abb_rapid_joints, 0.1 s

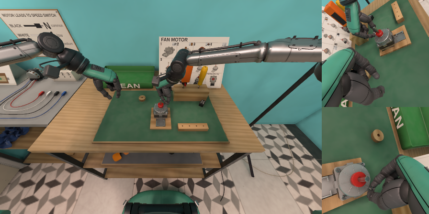R joints 116 26 -115 94 93 -52 23, 525 -26 83, -15 -21 -97, 71 66 -26, 0, tips 15 36 124, 16 56 125, 6 44 71, -10 41 63, -21 40 57. L joints 115 66 -106 104 122 -60 -46, 486 199 154, 0 0 -100, -26 97 0, 7, tips 15 -31 125, 16 -62 126, 7 -44 74, -10 -40 66, -22 -39 60. Torso joints 225. Base. Head 0 39. Camera 149 0 454, 68 0 -74, 0 -100 0
T_ROB_R: MoveAbsJ [116.1,26.5,-115.5,94.2,93.2,-52.4,23.4], vmax, fine, tool0;
T_ROB_R: g_MoveTo 0.0;
T_ROB_R: Set_thumb [15.2,36.4,124.1];
T_ROB_R: Set_index [16.0,56.3,125.2];
T_ROB_R: Set_middle [6.5,43.8,71.2];
T_ROB_R: Set_ring [-9.6,40.8,63.2];
T_ROB_R: Set_little [-20.8,39.8,57.0];
T_ROB_L: MoveAbsJ [115.4,66.2,-105.8,103.9,122.0,-60.0,-45.6], vmax, fine, tool0;
T_ROB_L: g_MoveTo 6.6;
T_ROB_L: Set_thumb [15.0,-31.3,124.5];
T_ROB_L: Set_index [15.7,-61.9,125.7];
T_ROB_L: Set_middle [6.6,-43.8,74.4];
T_ROB_L: Set_ring [-10.2,-40.4,65.9];
T_ROB_L: Set_little [-21.7,-39.3,59.6];
Set_torso [224.8];
Set_base [0.0,0.0,0.0];
Set_head [0.1,39.0];

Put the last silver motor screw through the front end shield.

T_ROB_R: MoveAbsJ [115.6,26.0,-115.9,94.1,92.3,-51.9,24.1], vmax, fine, tool0;
T_ROB_R: g_MoveTo 0.1;
T_ROB_R: Set_thumb [15.2,40.3,123.1];
T_ROB_R: Set_index [16.0,52.5,124.2];
T_ROB_R: Set_middle [6.5,43.8,69.5];
T_ROB_R: Set_ring [-9.6,40.8,61.2];
T_ROB_R: Set_little [-20.8,39.8,56.0];
T_ROB_L: g_MoveTo 6.9;
T_ROB_L: Set_thumb [15.5,-30.8,124.4];
T_ROB_L: Set_index [15.6,-61.9,125.7];
T_ROB_L: Set_middle [6.5,-43.8,73.7];
T_ROB_L: Set_ring [-10.2,-40.3,65.9];
T_ROB_L: Set_little [-21.5,-39.3,59.7];
Set_base [-0.1,0.0,0.0];
